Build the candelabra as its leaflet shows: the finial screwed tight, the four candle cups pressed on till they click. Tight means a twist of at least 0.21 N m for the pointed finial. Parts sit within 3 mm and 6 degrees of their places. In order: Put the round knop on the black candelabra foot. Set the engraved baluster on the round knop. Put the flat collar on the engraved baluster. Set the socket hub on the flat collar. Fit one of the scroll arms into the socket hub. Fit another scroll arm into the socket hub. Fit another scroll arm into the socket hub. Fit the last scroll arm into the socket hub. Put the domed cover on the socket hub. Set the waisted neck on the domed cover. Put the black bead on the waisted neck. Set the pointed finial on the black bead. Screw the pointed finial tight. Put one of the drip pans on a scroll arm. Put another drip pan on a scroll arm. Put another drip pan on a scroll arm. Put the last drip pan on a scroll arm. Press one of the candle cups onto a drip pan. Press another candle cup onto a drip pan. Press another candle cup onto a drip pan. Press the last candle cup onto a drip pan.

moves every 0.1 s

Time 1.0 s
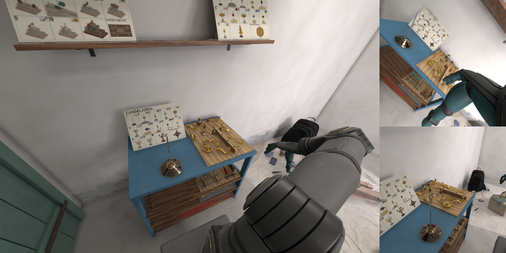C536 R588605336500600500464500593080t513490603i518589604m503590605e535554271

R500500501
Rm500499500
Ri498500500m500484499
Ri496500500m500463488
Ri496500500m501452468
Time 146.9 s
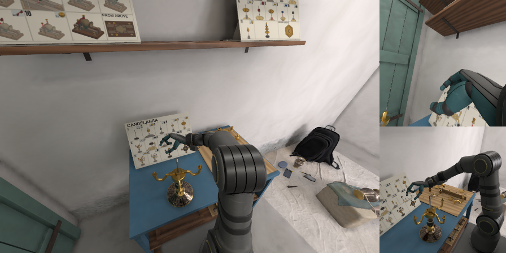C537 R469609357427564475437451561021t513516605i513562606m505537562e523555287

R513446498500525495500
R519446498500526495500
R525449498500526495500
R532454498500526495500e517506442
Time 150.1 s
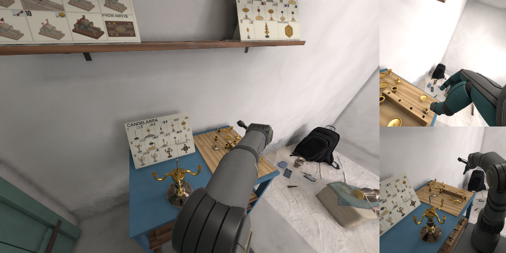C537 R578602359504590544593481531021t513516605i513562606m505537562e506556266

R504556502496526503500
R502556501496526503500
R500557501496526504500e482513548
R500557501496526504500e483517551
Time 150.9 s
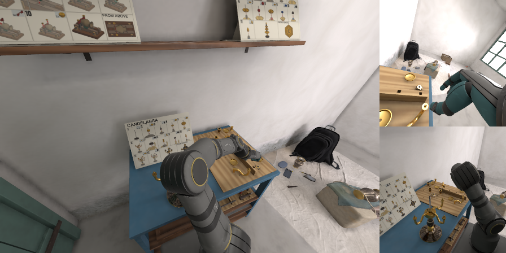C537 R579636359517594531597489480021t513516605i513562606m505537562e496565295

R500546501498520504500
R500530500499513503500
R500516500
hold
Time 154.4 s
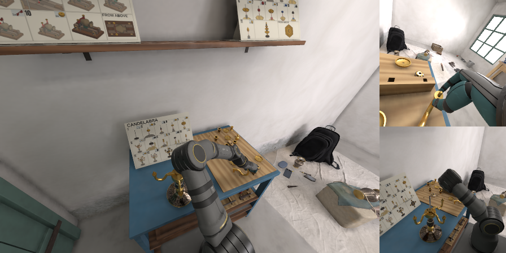C537 R585660361519595526592492463007t513524604i513551605m505537560e499578315

R494482502500496500500t503528489i505474488m500500497
R487467504500491501500t503527489m500500497
R477461506500485501500i505475488e498468463
R469465508500479502500m500500497e500467458
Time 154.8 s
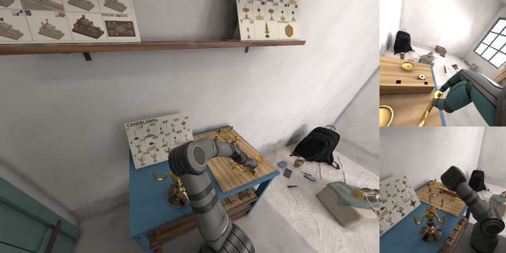C537 R581652362515595528596493472007t513524604i513550605m506537557e498573309

R463472509500476502500
R461476510500474503500
R460477511500474503500m500500498
R459478511500474503500
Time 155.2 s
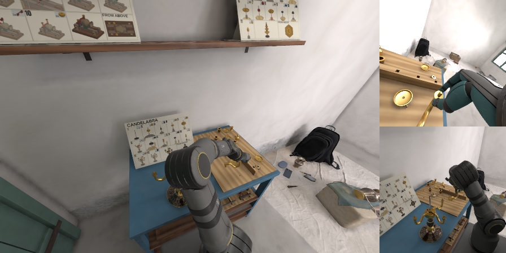C537 R569644365505595531600495498007t513524604i513550605m506537555e498564296

R459479511500473503500
R459479511500473503500m500500498
R459479511500473503500
R459479511499474502500
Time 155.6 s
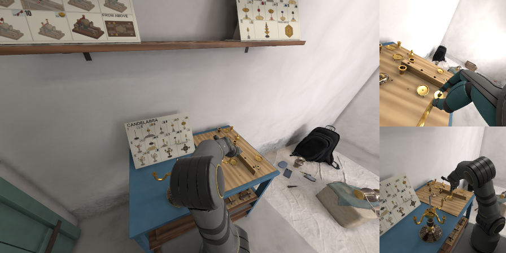C537 R556637369494595531596498526007t513524604i513550605m506537553e503558284

R459480510499474502500
R459481509499474502500
R458481508499473503500
R457481507499473503500
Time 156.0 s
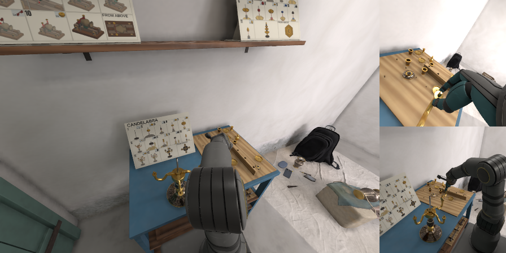C537 R543631371484595527586500552007t513524604i513550605m506537553e510555275

R456482506498473503500
R456482505498473502500
R456482504498473502500
R455483503498473502500
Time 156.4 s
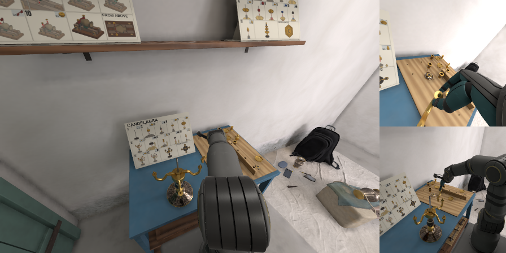C537 R529626372476595519568502574007t513524604i513550605m506537553e514554270

R455484501498473502500
R454485499498473502500
R454485497498473502500
R454487495498473502500
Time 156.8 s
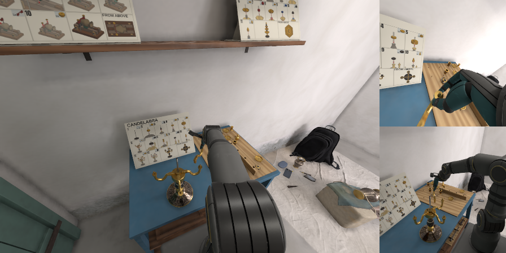C537 R515621372470595509544505590007t513524604i513550605m506537553e517553268

R454488493498474501500
R454489491498474501500
R454490490498474501500
R454490489497473501500
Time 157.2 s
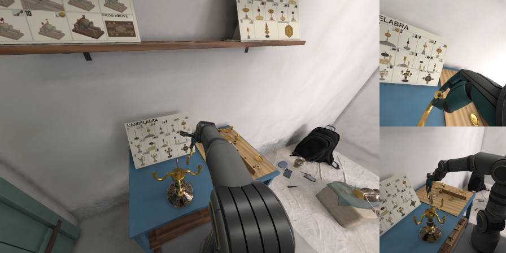C537 R501618368469595499518507598007t513524604i513550605m506537553e518553267

R455490489497473501500
R455491489497473501500
R457497490498476501500
R462503491498481500500t504528488m500501500
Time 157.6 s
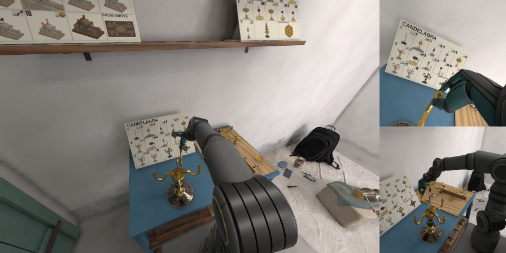C537 R487616365470595488491510599007t513524604i513550605m506537553e520553269

R473505494499487500500
hold
hold
hold
